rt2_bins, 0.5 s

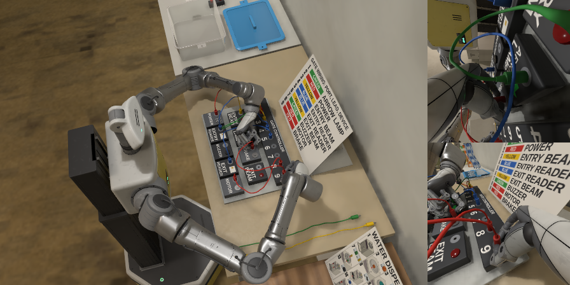R 599 -95 865, -49 38 -79, 65 76 -4, 6, tips 17 36 121, 18 66 123, 7 49 68, -12 47 60. L 510 67 872, 22 -73 -65, 94 33 -4, 5, tips 17 -36 122, 18 -65 124, 7 -49 68, -11 -47 60. Base. Camera 319 -890 2399, 2 56 -83, 97 -22 -13

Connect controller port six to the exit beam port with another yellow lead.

0 148 112 162 128 128 128 212 128 123 129 127 133 129 128 127 138 128 126 136 117 158 181 130 130 128 211 127 134 128 128 122 128 128 130 138 128 131 137 128 128 128
